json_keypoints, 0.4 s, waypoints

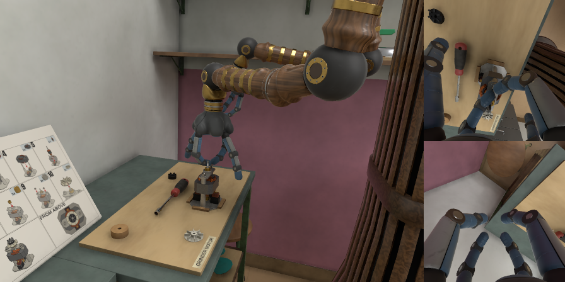R 524 -427 247, 39 -16 -91, 23 97 -7, 44, tips 0 -32 179, 32 0 179, 0 31 179, -31 0 179. L 453 -76 129, 0 1 -100, -51 -86 -1, 4, tips 0 11 162, 121 0 174, 0 -12 162, -121 0 174. Base. Camera 199 815 471, 26 -93 -27, -96 -29 4
{"right": {"points": [477.1, -407.9, 355.8, 516.3, -458.0, 249.2, 531.3, -396.1, 244.7], "thumb": [0.0, -32.1, 178.7], "index": [31.9, -0.1, 179.0], "middle": [0.2, 31.4, 178.8], "ring": [-31.2, -0.3, 179.3]}, "left": {"points": [453.0, -76.6, 248.6, 447.3, -85.9, 128.5, 459.3, -65.6, 128.7], "thumb": [0.0, 11.4, 161.9], "index": [121.1, 0.1, 174.5], "middle": [0.0, -11.9, 162.2], "ring": [-120.9, -0.2, 174.3]}, "base": [0.0, 0.0, 0.000]}

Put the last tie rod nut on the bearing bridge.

{"right": {"points": [477.1, -407.6, 355.8, 516.4, -457.9, 249.3, 531.4, -395.8, 244.7], "thumb": [0.0, -31.9, 179.1], "index": [32.1, -0.1, 178.9], "middle": [0.3, 31.8, 179.1], "ring": [-31.3, -0.3, 179.2]}, "left": {"points": [452.6, -76.9, 244.5, 447.9, -84.8, 124.4, 458.1, -67.6, 124.6], "thumb": [0.0, 9.9, 160.5], "index": [120.8, 0.0, 174.6], "middle": [0.0, -8.7, 159.2], "ring": [-120.8, -0.2, 174.4]}, "base": [-0.1, 0.0, 0.000]}
